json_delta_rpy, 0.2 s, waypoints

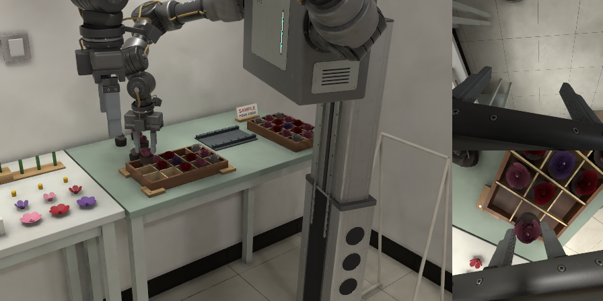R 398 -321 112, 0 0 -100, -88 47 0, 40. L 555 303 454, 0 0 -100, 0 100 0, 110. Base. Camera 627 1109 738, -30 -86 -40, -95 33 1

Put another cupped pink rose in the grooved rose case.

{"right": {"position": {"x": -0.7, "y": -0.4, "z": -30.1}, "grip": 0.35}, "left": {"position": {"x": 0.2, "y": 0.5, "z": -0.7}, "rotation": {"roll": 0.0, "pitch": 0.1, "yaw": 0.0}}, "base": {"forward": -0.1, "left": 0.0, "turn_left": 0.0}}
